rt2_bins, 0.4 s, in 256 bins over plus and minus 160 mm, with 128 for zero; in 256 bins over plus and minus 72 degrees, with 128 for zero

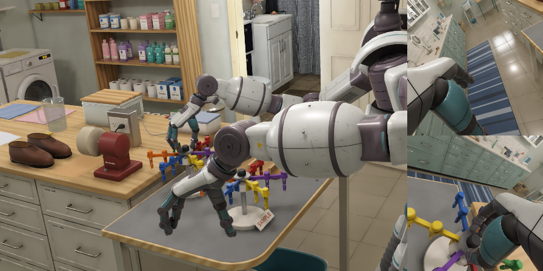R 788 -200 195, 1 -1 -100, 78 62 0, 35, tips 21 30 153, 34 85 154, 9 86 155. L 423 600 336, 0 0 -100, -100 0 0, 119, tips 21 14 152, 30 -130 154, 6 -130 154. Base. Camera 2 1582 952, 35 -87 -35, -94 -33 -9

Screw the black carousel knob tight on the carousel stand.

0 128 129 128 128 128 204 181 128 128 128 128 128 128 128 127 128 128 128 128 128 128 128 0 128 128 128 128 128 128 128 128 128 128 128 128
